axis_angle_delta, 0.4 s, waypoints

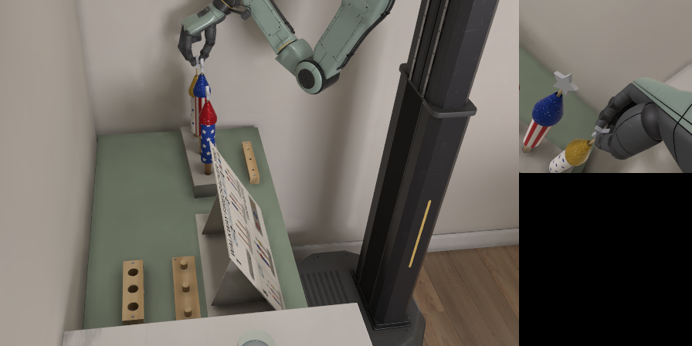R 493 -327 330, 7 1 -100, 99 12 7, 4, tips 19 46 148, 31 69 150, 8 68 149, -13 52 68. Base. Camera 645 1286 1195, -17 -76 -63, -98 18 5

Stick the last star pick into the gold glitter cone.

position: 0.0 0.1 -1.1; rotation: -0.07 0.14 -0.99 0.3; gripper: 0.0; thumb: 0.1 1.0 -0.3; index: -0.1 -0.4 -0.1; middle: 0.0 -0.6 -0.3; ring: 0.0 0.0 0.0
base: 0.0 0.0 0.0
